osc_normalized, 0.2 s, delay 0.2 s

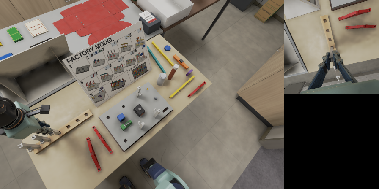R 533 147 139, 1 1 -100, -100 -2 -1, 13. Base. Camera 251 -55 741, 24 -32 -92, -63 -77 10

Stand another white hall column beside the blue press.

[-0.001, 0.000, 0.007, 0.000, 0.000, 0.000, 1.00, 0.000, 0.000, 0.000]
